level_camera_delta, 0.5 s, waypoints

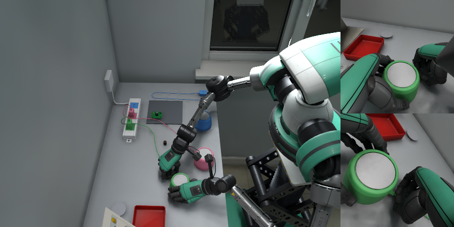R -8 1103 722, 11 99 0, -87 10 -49, 0, tips 15 42 107, 19 54 109, 6 45 63, -10 43 56, -22 42 50. L 32 1075 659, -27 77 58, 90 0 43, 78, tips 13 -4 124, 20 -96 125, 3 -97 125, -13 -92 121, -28 -90 109. Base. Camera 1962, -1 71 71, 100 1 0

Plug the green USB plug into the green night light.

R494502503499498499500t508527475i507472474m500500500r500500500l500500500 L501509497501501501485t507447487i500530499m502517499r502506500l500499499 B500500500
